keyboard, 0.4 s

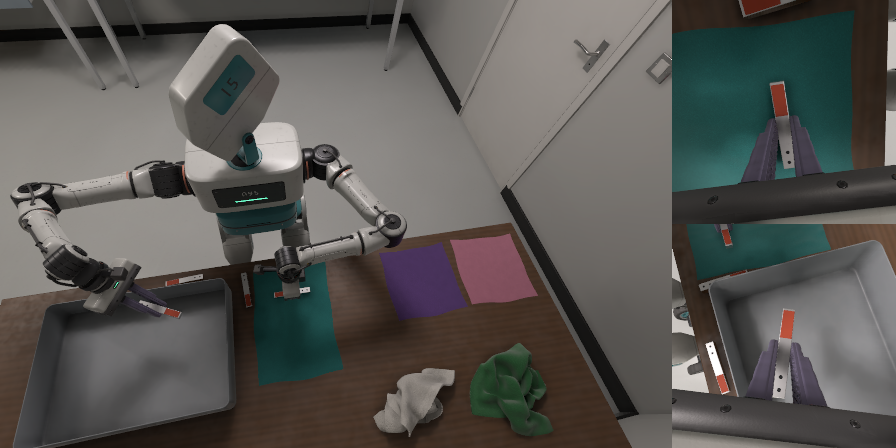R -426 918 262, 41 91 -11, -25 -1 -97, 18. L -78 1072 368, 0 100 0, -17 0 98, 18. Base. Camera 1888, 5 86 51, 100 -6 0

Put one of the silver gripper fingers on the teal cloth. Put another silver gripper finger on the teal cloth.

R> x8 L> z14
